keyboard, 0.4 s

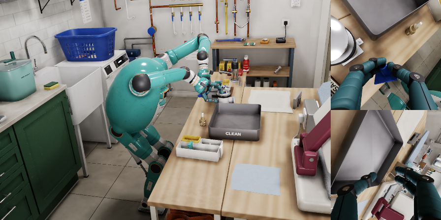R 234 710 1714, 77 64 -2, 59 -70 39, 40, tips 0 -29 145, 12 28 146, -12 28 146. L 189 778 1956, -1 88 -47, -81 -28 -51, 6, tips 0 11 144, 12 -7 144, -12 -17 147. Base. Camera 899, -3 41 91, 100 8 0

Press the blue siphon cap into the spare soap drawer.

R> a17 r15 w28 i17 e2 j5 L> d10 r17 s17 k8 q23 j14 x6 middle 0 0 -1
